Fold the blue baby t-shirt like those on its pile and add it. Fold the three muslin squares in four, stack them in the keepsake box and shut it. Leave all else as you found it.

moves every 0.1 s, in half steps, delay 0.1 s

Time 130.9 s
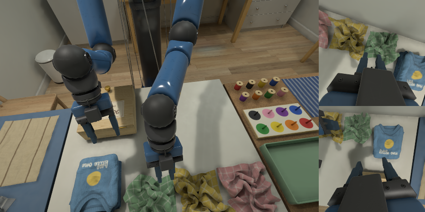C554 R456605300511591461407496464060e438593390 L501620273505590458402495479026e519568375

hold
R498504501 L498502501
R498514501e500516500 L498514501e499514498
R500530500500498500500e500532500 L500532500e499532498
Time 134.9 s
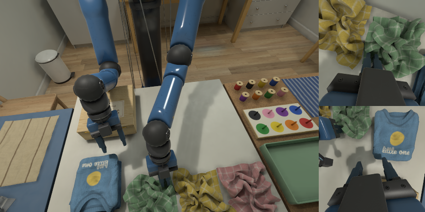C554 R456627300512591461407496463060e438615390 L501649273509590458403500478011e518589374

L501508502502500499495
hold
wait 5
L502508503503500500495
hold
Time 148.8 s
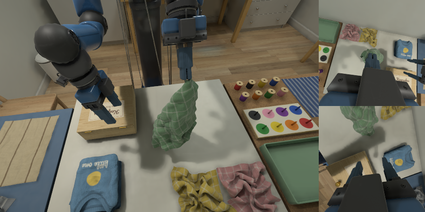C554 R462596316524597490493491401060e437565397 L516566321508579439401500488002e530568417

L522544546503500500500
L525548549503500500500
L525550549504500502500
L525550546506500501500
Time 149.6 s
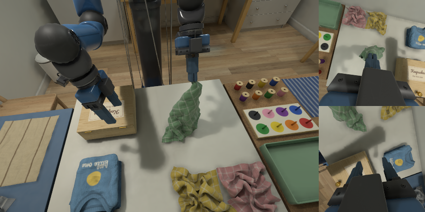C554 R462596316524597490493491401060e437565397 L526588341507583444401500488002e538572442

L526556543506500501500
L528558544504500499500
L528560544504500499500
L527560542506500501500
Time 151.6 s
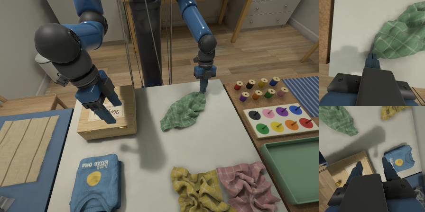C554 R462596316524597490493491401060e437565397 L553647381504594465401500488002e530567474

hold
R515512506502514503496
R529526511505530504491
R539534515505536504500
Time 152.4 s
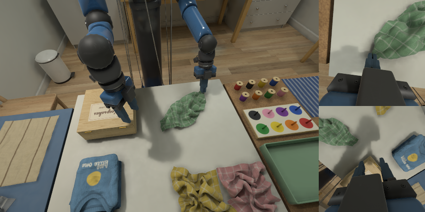C554 R473605320516598489462496407046e441566401 L553647381504594466401500488002e530567474

R553546520508536504496
R552546518506536505500
R552548518505536504495
R549548518505534504500
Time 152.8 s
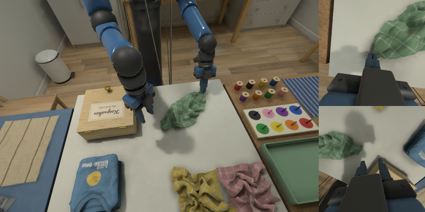C554 R486617325509599490436498423032e445566402 L553647381504594466401500488002e530567474

R545546519505534504495
R541544517507536502500
R535542513507536502500
R529542511505528504500
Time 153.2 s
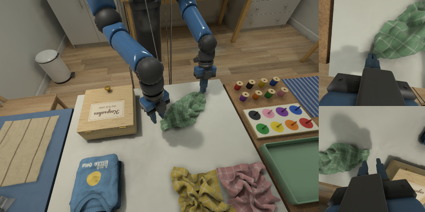C554 R496628328504600493418500443027e450565400 L553647381504594466401500488002e530567474

R523542510505520504500
R519540508504514502500
R517540509503510500500
R514540509503510500500
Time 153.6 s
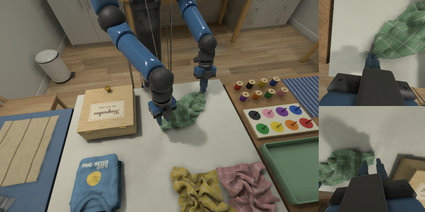C554 R501637330501600497410499456027e455562397 L553647381504594466401500488002e530567474

R513538507503510500500
R514532505504510502500
R511524504504508502500
R504512502
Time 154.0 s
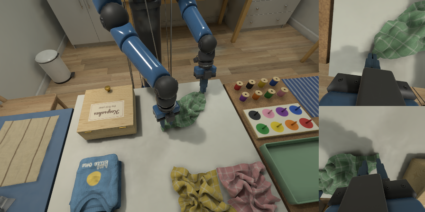C554 R504645332499600499407499463027e459559393 L553647381504594466401500488002e530567474

hold
hold
hold
R502506499
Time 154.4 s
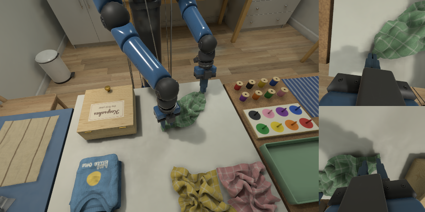C554 R504646332499600500407499463027e460558392 L553647381504594466401500488002e530567474

R503514498
R503518498
R502518499
R500514500500500500497
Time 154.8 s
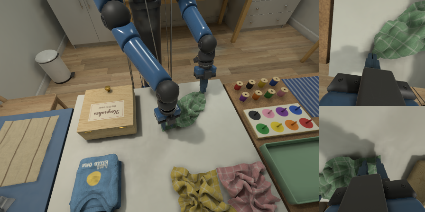C554 R504649332499600500407499463027e462557390 L553647381504594466401500488002e530567474

R498510501500500500509
hold
hold
R500502500
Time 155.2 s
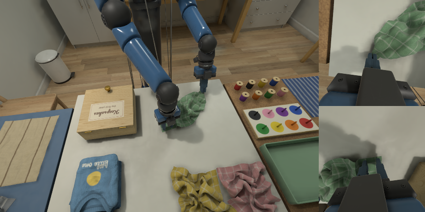C554 R504651332500600500407499463024e462555389 L553647381504594466401500488002e530567474

R500502500500500500490 L500500500
R500502500500500500490
R500502500500500500490
hold
hold
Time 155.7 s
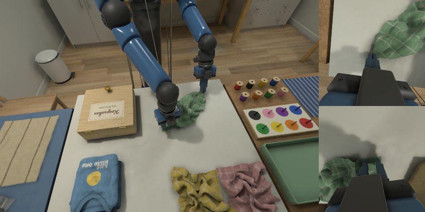C554 R504651332500600500407500463018e462555389 L553647381504594466401500488002e530567474

R498502501500500500497
hold
hold
hold
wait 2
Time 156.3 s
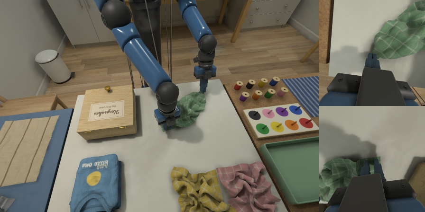C554 R504651332500600499407500463016e462556389 L553647381504594466401500488002e530567474

hold
R498502501500500500497
hold
R498502501500500500495
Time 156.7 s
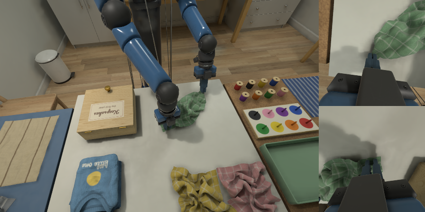C554 R504651332500600499407500463011e462556389 L553647381504594466401500488002e530567474

R498502501501500502495
R500502500501500502495
hold
hold
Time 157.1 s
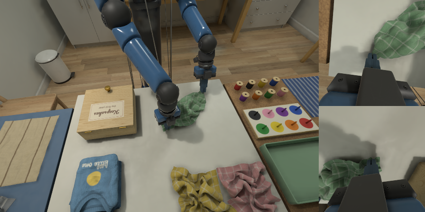C554 R504651332499600500407499463002e463555389 L553647381504594466401500488002e530567474

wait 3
L495474494
L489446486
L484430482
L483428481
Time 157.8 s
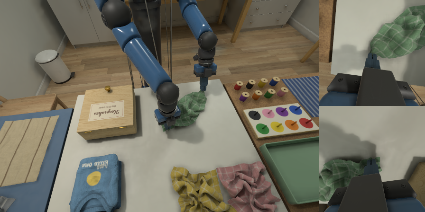C554 R504651332499600500407499463002e463555389 L552642380504594466401500488002e531567475

L480432480
L475442481
L471456485497500500500
L465468487
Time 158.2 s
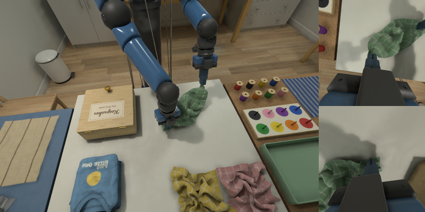C554 R504651332499600500407499463002e463555389 L547627376504594466401500488002e534567475

R498502501 L457474487496502501500
L452476486494502499500
L450480488494500499500
L453482488496500501500
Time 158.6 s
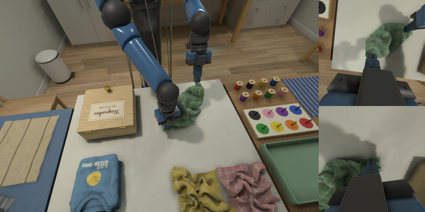C554 R504651332499600500407499463002e463555389 L538621373505593463401500488002e540567474

L460486490496500501500
L467490493
L482494496497500500500
hold
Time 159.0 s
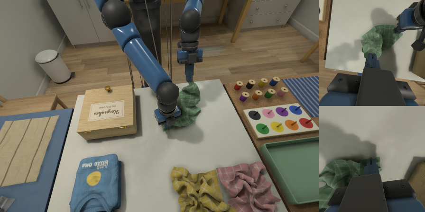C554 R504651332499600500407499463002e463555389 L529617371505591460401500487002e545568472

L500500500
hold
hold
L493522508503502500500
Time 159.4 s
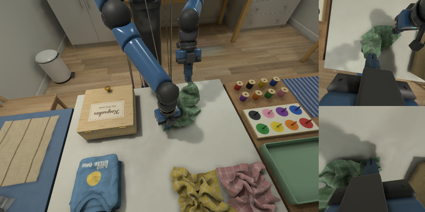C554 R504651332499600500407499463002e463555389 L529617371505591459401500487002e545568472

L486544518506502501500
L484556525506500501500
L483558528506500501500
L485550524507500502500
